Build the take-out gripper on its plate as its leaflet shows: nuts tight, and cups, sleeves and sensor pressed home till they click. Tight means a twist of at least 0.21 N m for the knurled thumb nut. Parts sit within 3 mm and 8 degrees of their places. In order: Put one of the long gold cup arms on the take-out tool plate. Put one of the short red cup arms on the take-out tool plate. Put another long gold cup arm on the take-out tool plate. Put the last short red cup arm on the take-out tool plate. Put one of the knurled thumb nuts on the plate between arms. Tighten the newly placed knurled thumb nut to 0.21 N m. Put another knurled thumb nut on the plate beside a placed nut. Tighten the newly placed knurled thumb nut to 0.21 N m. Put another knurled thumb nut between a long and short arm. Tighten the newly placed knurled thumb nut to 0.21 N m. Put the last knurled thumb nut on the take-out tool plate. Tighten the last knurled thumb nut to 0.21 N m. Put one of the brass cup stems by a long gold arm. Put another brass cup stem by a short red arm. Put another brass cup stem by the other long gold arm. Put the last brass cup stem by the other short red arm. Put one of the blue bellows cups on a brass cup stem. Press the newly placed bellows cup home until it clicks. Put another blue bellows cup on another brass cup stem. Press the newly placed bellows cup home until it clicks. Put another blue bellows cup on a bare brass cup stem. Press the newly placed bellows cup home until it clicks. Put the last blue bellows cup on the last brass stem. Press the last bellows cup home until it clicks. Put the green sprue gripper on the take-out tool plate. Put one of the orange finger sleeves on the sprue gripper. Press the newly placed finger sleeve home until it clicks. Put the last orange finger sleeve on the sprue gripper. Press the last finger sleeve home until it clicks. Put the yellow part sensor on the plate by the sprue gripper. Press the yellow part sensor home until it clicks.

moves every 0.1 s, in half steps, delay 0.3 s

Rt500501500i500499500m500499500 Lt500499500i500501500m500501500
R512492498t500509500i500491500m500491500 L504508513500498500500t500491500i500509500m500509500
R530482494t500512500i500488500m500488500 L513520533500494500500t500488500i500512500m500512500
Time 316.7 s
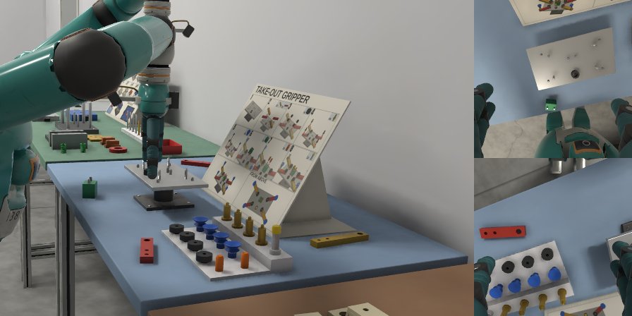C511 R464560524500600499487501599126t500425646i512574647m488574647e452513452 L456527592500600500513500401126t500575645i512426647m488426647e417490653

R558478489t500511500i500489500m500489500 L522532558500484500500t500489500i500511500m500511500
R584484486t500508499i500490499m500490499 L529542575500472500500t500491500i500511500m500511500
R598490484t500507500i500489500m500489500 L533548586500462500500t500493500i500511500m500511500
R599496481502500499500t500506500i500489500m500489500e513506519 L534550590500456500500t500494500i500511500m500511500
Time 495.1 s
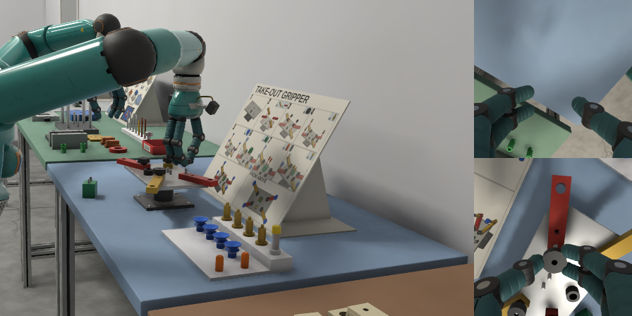C511 R476567570500600500444500417017t500482645i512517646m488516646e456511498 L413555666500600500443500418041t500530645i512471646m488471646e347514698

R503504497
R502510499
R500512500
R498512501
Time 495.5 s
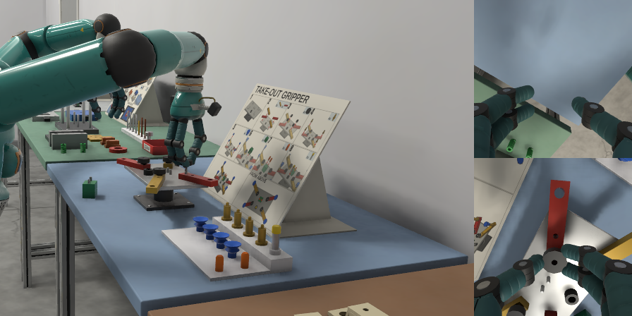C511 R477567569500600501444500417017t500482645i512517646m488516646e456512497 L413555666500600500443500418041t500530645i512471646m488471646e347514698

R500512500
R500512500
R500506500498500501500
R500500500500500500500
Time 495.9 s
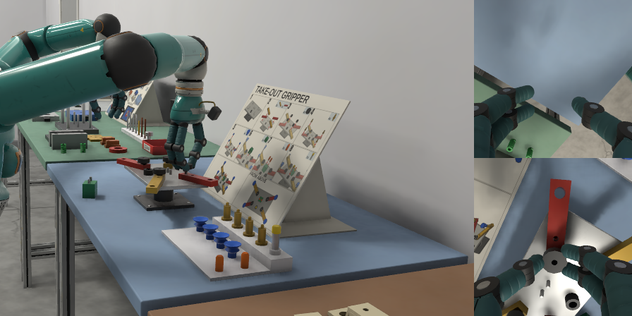C511 R477569569500600501444500417017t500482645i512517646m488516646e457513497 L413555666500600500443500418041t500530645i512471646m488471646e347514698

hold
hold
hold
hold
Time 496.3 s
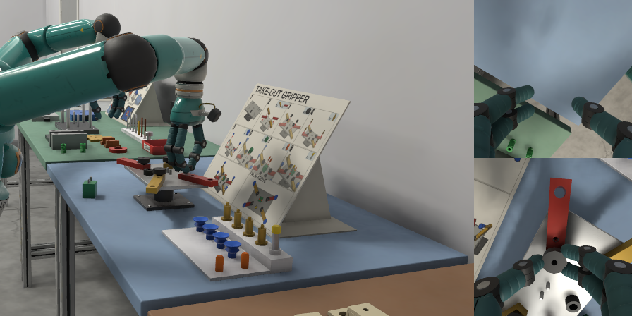C511 R477570569500600501444500417017t500482645i512517646m488516646e457513497 L413555666500600500443500418041t500530645i512471646m488471646e347514698

hold
R501500497498548501500t500516494i500489497m500489497
R501500497498596501500t500520491i500485495m500486495e496488501
R501500497498614501500t500521490m500485494
R501500496498616501500m500484494e494484500
R501500496500616500500i500485494
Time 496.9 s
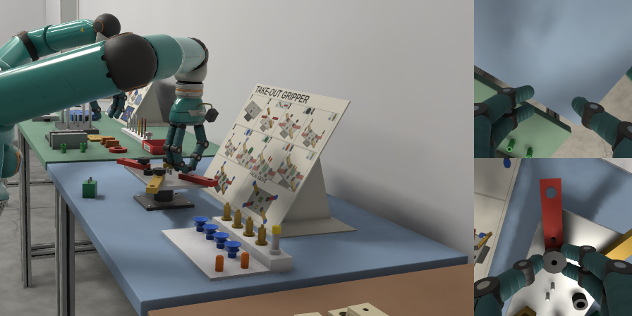C511 R477570569500600500420500440017t500483645i512516646m488516646e457512497 L413555666500600500443500418041t500530645i512471646m488471646e347514698

R501500496500616500500e493482498
R499500496500616500500
R499500496498616501500e492482503
R499500496498616501500
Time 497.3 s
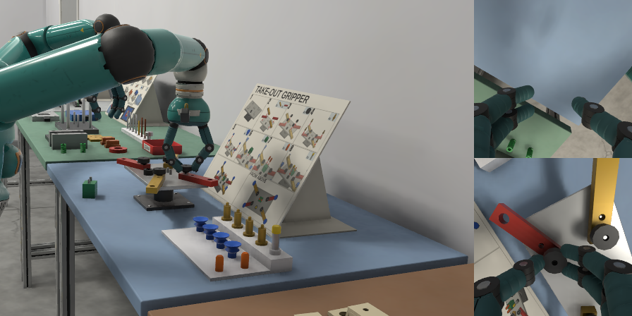C511 R477570568500600500401500510016t500483645i512516646m488516646e456510497 L413555666500600500443500418041t500530645i512471646m488471646e347514698

R499500496500616500500e492480501
R499500496500614500500
R497500499500616500500e491480503
R497500499500616500500
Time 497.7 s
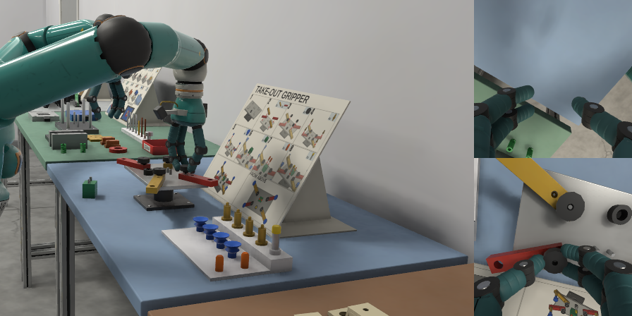C511 R477570568500600499442500582016t500483645i512516646m488516646e454506498 L413555666500600500443500418041t500530645i512471646m488471646e347514698

R497500499500616500500e491480503
R498500501498616501500
R498500501499616503500e489476510
R500500500500616500500
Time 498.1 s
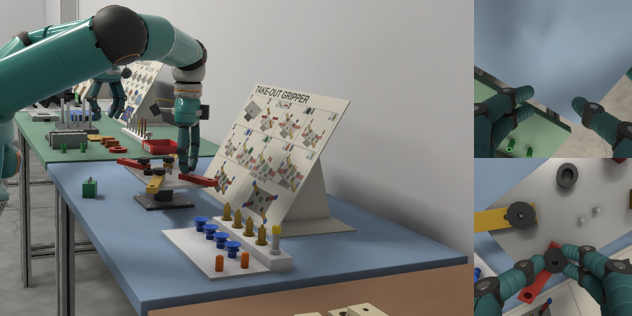C511 R476570568500600500523500597016t500483645i512517646m488516646e452503498 L413555666500600500443500418041t500530645i512471646m488471646e347514698

R500498500500616500500
R500498500500616500500e489478510
R501500502500616500500
R501498502500616500500
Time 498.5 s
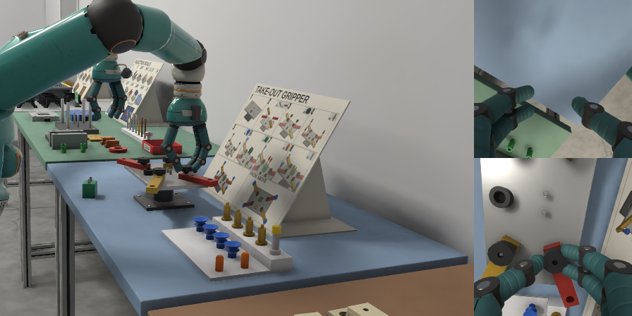C511 R476570568500600500589500547016t500483645i512517646m488516646e450498500 L413555666500600500443500418041t500530645i512471646m488471646e347514698

R503498501500616500500
R503500501500616500500e499498503
R502498499500616500500
R502498499501616502500
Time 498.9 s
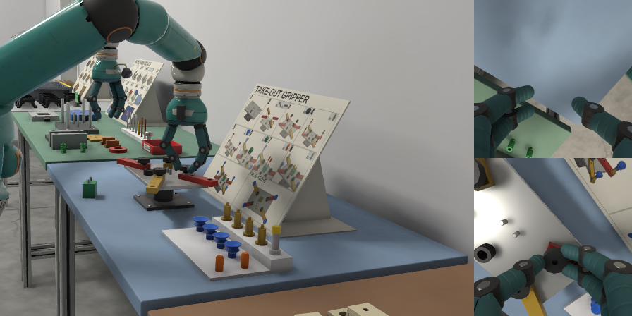C511 R476570568500600500593500464016t500483645i512517646m488516646e448494502 L413555666500600500443500418041t500530645i512471646m488471646e347514698

R502500499500606500500t500515494i500488496m500488496
R502498499500564500500t500505498i500496499m500496499
Rt500499500i500501500m500501500
Rt500498500i500502500m500502500
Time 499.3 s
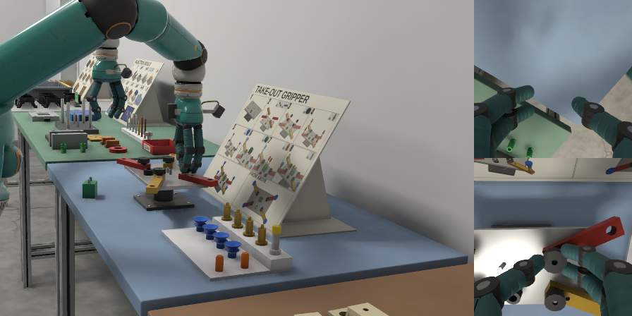C511 R476570569499600499535500406016t500483645i512516646m488516646e447492503 L413555666500600500443500418041t500530645i512471646m488471646e347514698

Rt500498500i500504500m500503500
Rt500497500i500504500m500504500
Ri500504500m500504500
Rm500504500
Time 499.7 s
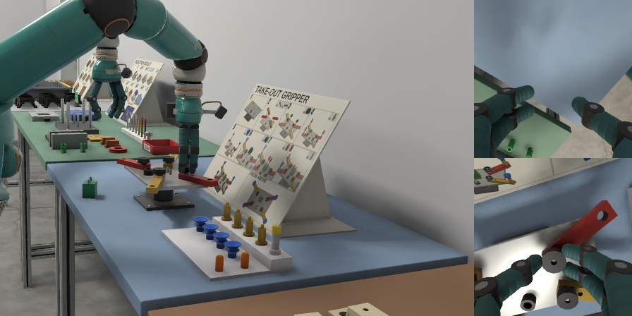C511 R476570569499600499517500401021t500480645i512518647m488518647e447491504 L413555666500600500443500418041t500530645i512471646m488471646e347514698

R500500500500492500500t500499500
R498500501500452500500t500499500
R498500501502410499500t500499500
R497502499502392499500e512520485
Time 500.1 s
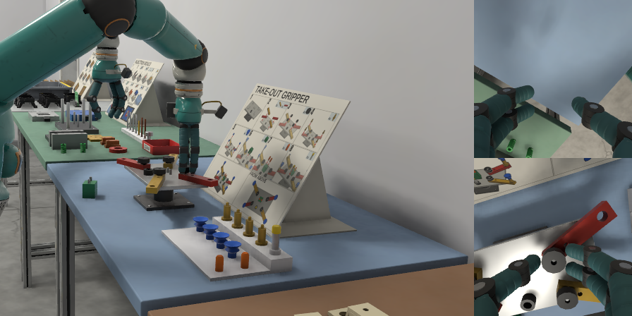C511 R476570569500600499519500402028t500477645i512522647m488522647e447491504 L413555666500600500443500418041t500530645i512471646m488471646e347514698

R499502498499388498500
R499500498499386498500
R499500498500388500500e509520490
R499500498500388500500
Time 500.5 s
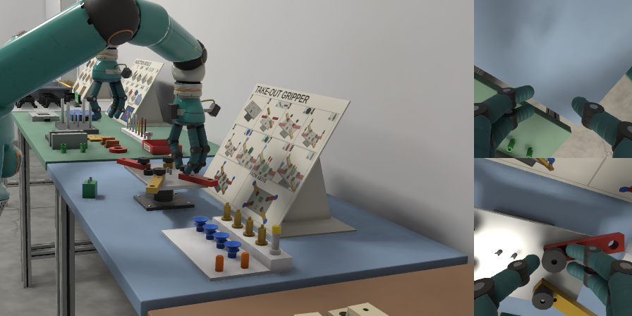C511 R476570568500600500573500432029t500477645i512523647m488523647e449495502 L413555666500600500443500418041t500530645i512471646m488471646e347514698

R499500498500386500500
R499500498500386500500e508516493
R501500497500388500500
R502500499499388498500
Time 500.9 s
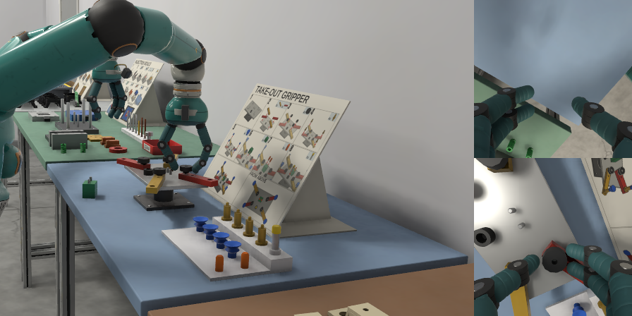C511 R476570568500600500600500508030t500476645i512523647m488523647e451499499 L413555666500600500443500418041t500530645i512471646m488471646e347514698

R502502499500386500500e508520493
R502500499500386500500
R502500499500388500500e506514498
R502500499499388498500
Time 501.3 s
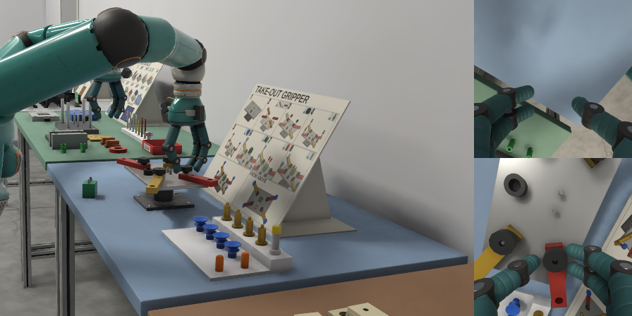C511 R476570568500600500560500580030t500476645i512523647m488523647e453503498 L413555666500600500443500418041t500530645i512471646m488471646e347514698

R502500499499386498500
R501500502500386500500e506514498
R503500501500388500500
R501500502500388500500
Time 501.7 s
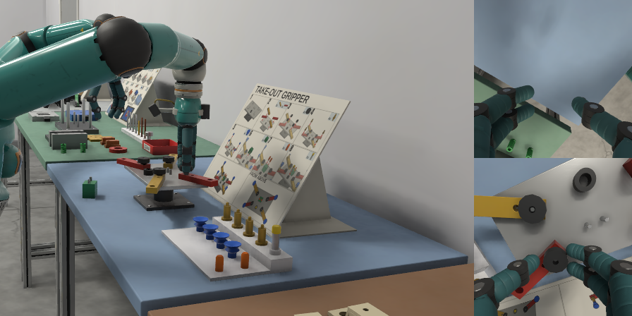C511 R476570568500600500482500598030t500476645i512523647m488523647e454507497 L413555666500600500443500418041t500530645i512471646m488471646e347514698

R501502502500386500500e504512501
R501500502499386498500
R499498503501386497500
R499500503500386500500e504512499
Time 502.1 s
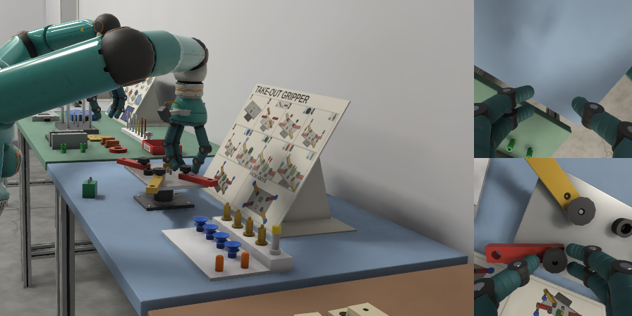C511 R477570568500600500415500553030t500476645i512523647m488523647e456511497 L413555666500600500443500418041t500530645i512471646m488471646e347514698

R500502500500386500500t500504500i500496500m500495500
R501500502499386498500i500495500
R498502501499394498500t500505500i500495500m500495500e504514501
R498500501500436500500t500502500i500495500m500494500
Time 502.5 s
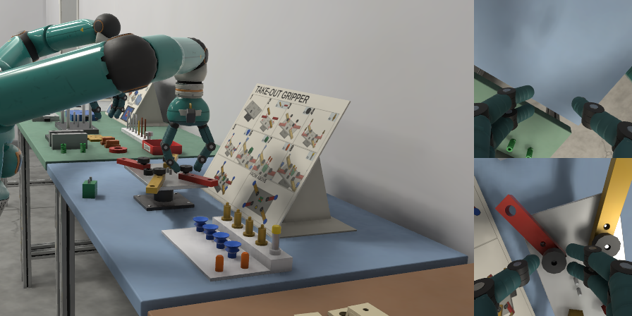C511 R477570568500600500404500472029t500476645i512523647m488523647e457513497 L413555666500600500443500418041t500530645i512471646m488471646e347514698

R500500500500490500500t500499500i500494500m500495500
R502500499500548500500t500504499i500496499m500497499
R502500499500592500500t500513495i500491496m500492496e496486499
R502500499500614500500t500521491i500487494m500486494
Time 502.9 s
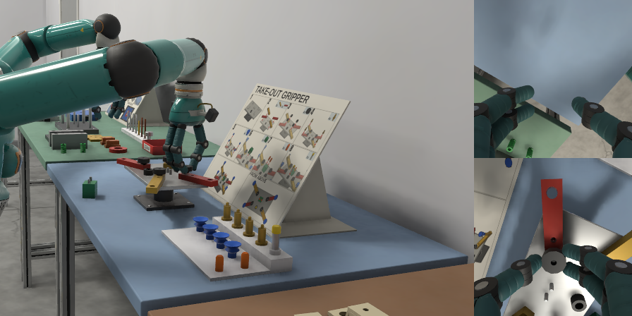C511 R477570569500600500436500423021t500480646i512518647m488517647e458516497 L413555666500600500443500418041t500530645i512471646m488471646e347514698

R502498499500618500500t500522490i500485493m500485493e494482500
R499498498501616502500i500484494m500484494
R499498498501616502500
R499498498500618500500e494482500
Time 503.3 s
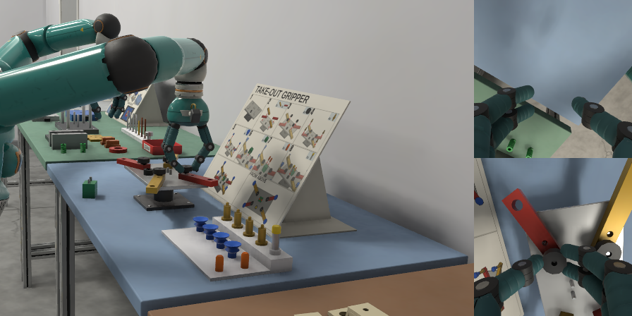C511 R477570568500600500402500479018t500482645i512516646m488517646e457514497 L413555666500600500443500418041t500530645i512471646m488471646e347514698

R499498498500618500500t500520492
R499498498500616500500e492478501
R499498498500616500500
R498498501500616500500
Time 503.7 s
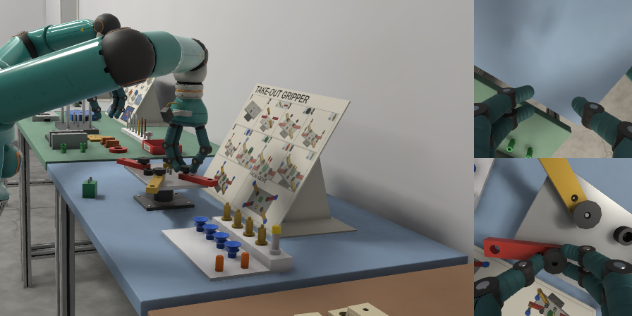C511 R477570568500600500421500561017t500483645i512516646m488517646e456511497 L413555666500600500443500418041t500530645i512471646m488471646e347514698

R498498501501616502500e492482503
R500498500501618502500
R500498500500618500500
R500498500500618500500e491480505
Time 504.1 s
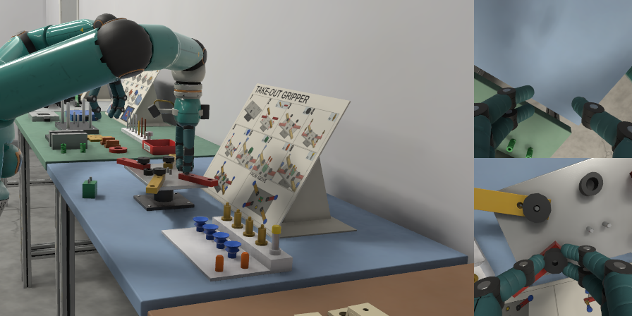C511 R476570568500600500494500600017t500483645i512517647m488517647e455508497 L413555666500600500443500418041t500530645i512471646m488471646e347514698

R500498500500616500500
R500498500500616500500
R500498500500618500500e490478508
R500498500501618502500
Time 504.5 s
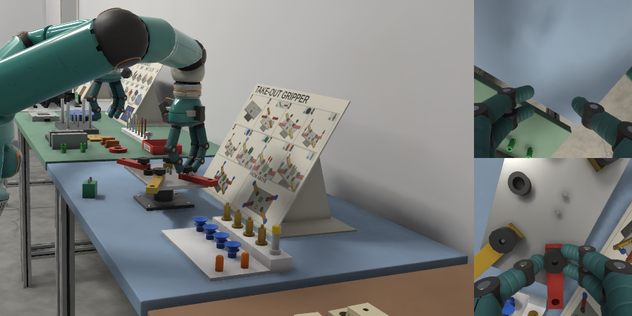C511 R476570568500600500572500570017t500483645i512517647m488517646e453504498 L413555666500600500443500418041t500530645i512471646m488471646e347514698

R500498500501616502500e489476510
R500498500500616500500
R500498500500616500500
R500498500500618500500e487476513
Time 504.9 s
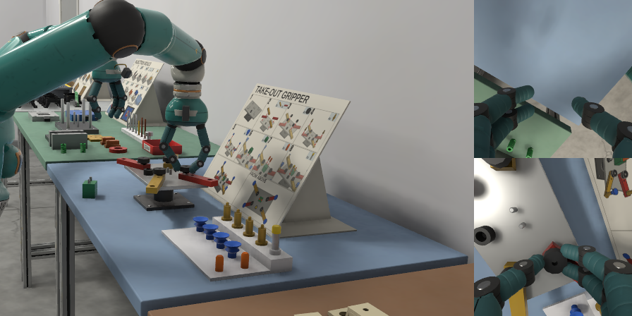C511 R476570569500600500600500491017t500483645i512517647m488517646e451500499 L413555666500600500443500418041t500530645i512471646m488471646e347514698

R502496499501618502500
R502498499501618502500
R500498500500608500500t500515493i500488495m500487495e485476513
R500496500500564500500t500505498i500496499m500496499
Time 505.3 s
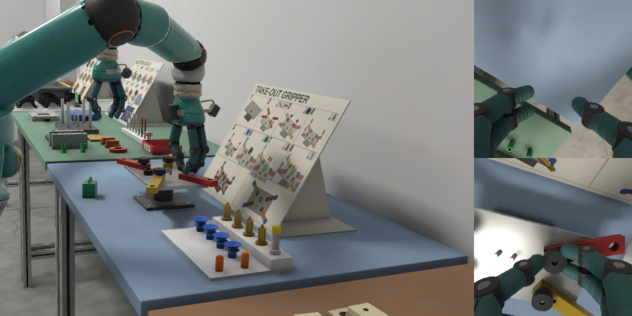C511 R476570569500600500549500413017t500482645i512516647m488516646e448494502 L413555666500600500443500418041t500530645i512471646m488471646e347514698

R500496500500520500500t500499500i500501500m500501500
Rt500498500i500502500m500502500
Rt500497500i500503500m500503500
Rt500497500i500504500m500504500
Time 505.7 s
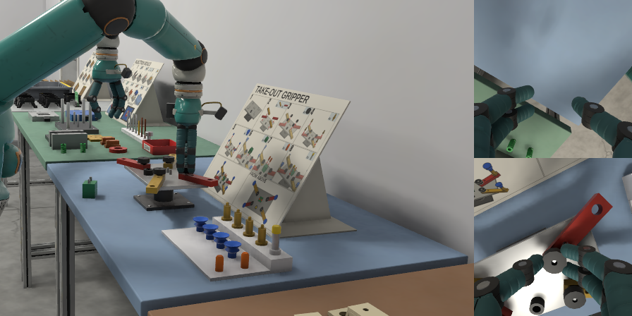C511 R476570569500600500501500400019t500481645i512517647m488517647e446491504 L413555666500600500443500418041t500530645i512471646m488471646e347514698

Rt500496500i500505500m500505500
Rt500498500m500503500
R500500500500492500500i500502500
R497500499500452500500
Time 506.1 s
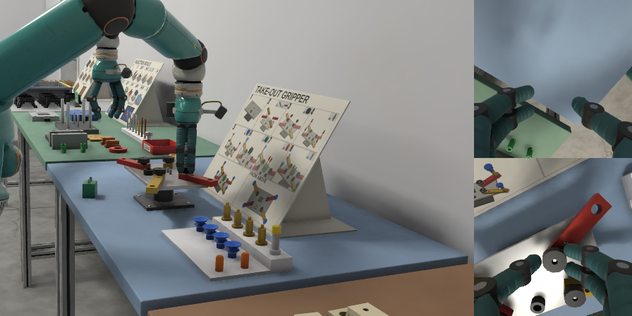C511 R476570569500600500502500400026t500478646i512521647m488521647e446491504 L413555666500600500443500418041t500530645i512471646m488471646e347514698

R497502499500408500500e511518490
R497502499500388500500
R497500499499384498500
R499500498499384498500e511520490
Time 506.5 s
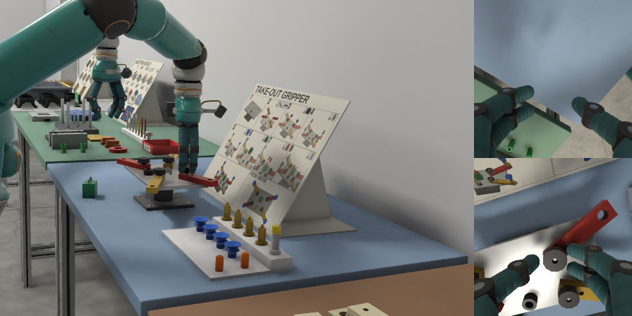C511 R476570569500600500525500403030t500476646i512523647m488523647e447492503 L413555666500600500443500418041t500530645i512471646m488471646e347514698

R499500498500384500500
R499500498500384500500
R499502498500384500500e510520492
R501500497500384500500
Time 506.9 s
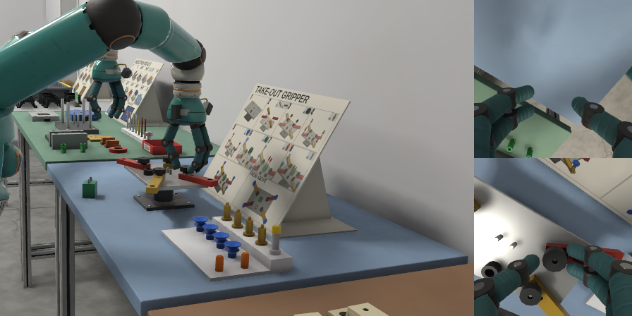C511 R476570569500600500590500456030t500476646i512523647m488523647e450496501 L413555666500600500443500418041t500530645i512471646m488471646e347514698

R501500497499384498500e506516494
R501500497499384498500
R501500497500384500500
R502500499500384500500e508516497
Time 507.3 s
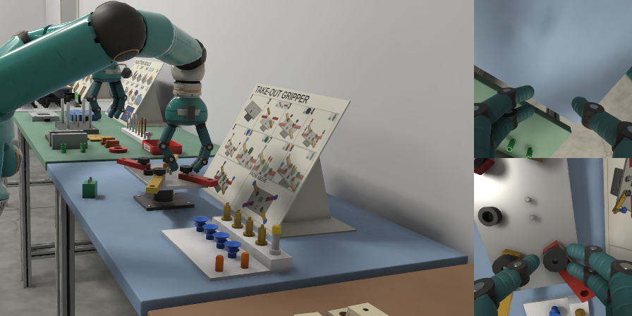C511 R476570568500600500592500539030t500476646i512523647m488523647e452501499 L413555666500600500443500418041t500530645i512471646m488471646e347514698

R502502499500382500500
R501500502499382498500
R502500499499384498500e507514502
R503500501500384500500
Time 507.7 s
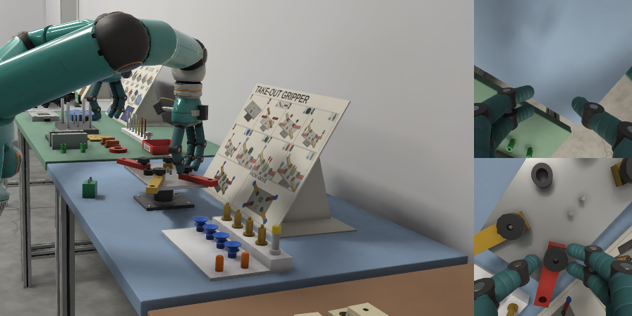C511 R476570568500600500520500598030t500476646i512523647m488523647e454506497 L413555666500600500443500418041t500530645i512471646m488471646e347514698

R503500501500384500500
R500502500500384500500e506516500
R501500502499384498500
R501500502499384498500e504512501
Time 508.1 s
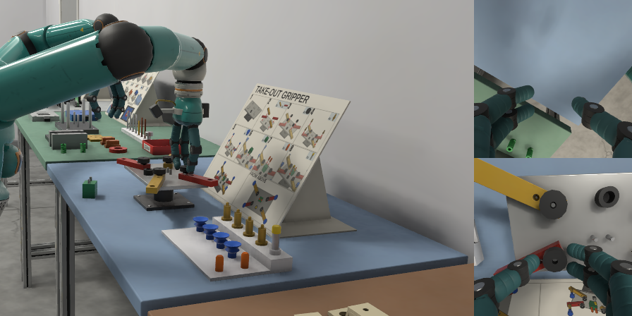C511 R477570568500600500448500585030t500476646i512523647m488523647e455509497 L413555666500600500443500418041t500530645i512471646m488471646e347514698

R501500502500384500500
R501500502500384500500e504512501
R499502503500382500500t500504500i500495500m500495500
R499500503502382499500t500505500i500494500m500494500e504512499
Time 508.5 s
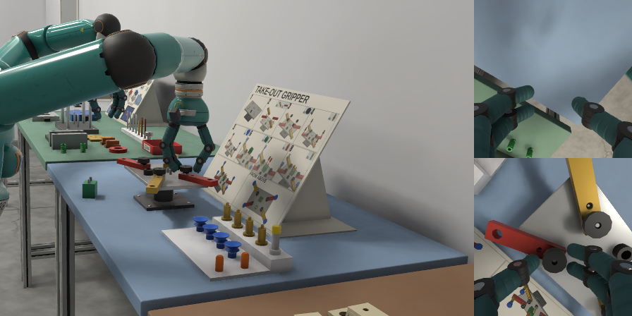C511 R477570568500600500401500517030t500476646i512523647m488523647e456512497 L413555666500600500443500418041t500530645i512471646m488471646e347514698

R498502501500392500500t500505500i500494500
R500498500499434498500t500501500i500494500m500494500
R500500500500488500500t500504499i500496499m500497499
R500500500500548500500t500512495i500491496m500492496e496492495
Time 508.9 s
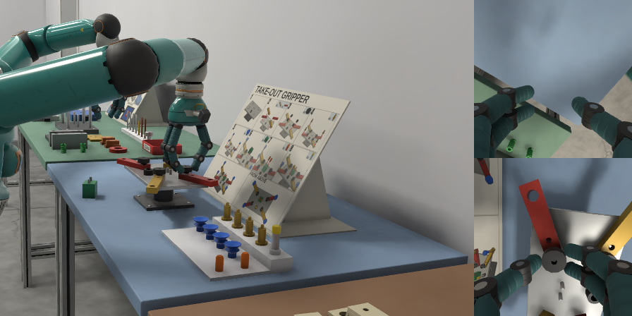C511 R477570569500600500423500437023t500479646i512519647m488519647e457515497 L413555666500600500443500418041t500530645i512471646m488471646e347514698

R502500499500592500500t500520492i500486494m500486494
R501498497500612500500t500522490i500484493m500484493e495486497
R501498497500616500500
R499498498500618500500i500484494m500484494e493482498
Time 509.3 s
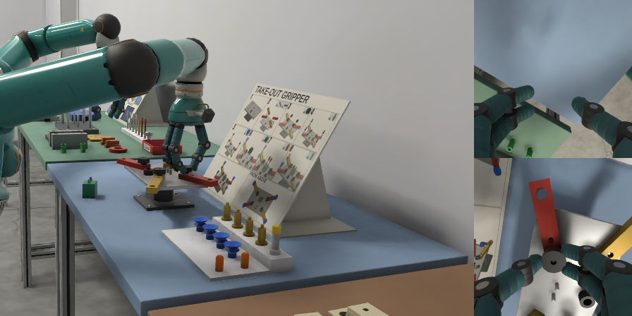C511 R477570569500600500419500441019t500481645i512517647m488516646e458516497 L413555666500600500443500418041t500530645i512471646m488471646e347514698

R499498498500618500500
R499498498500616500500e494482500
R499498498501616502500
R499498498501618502500e494484500
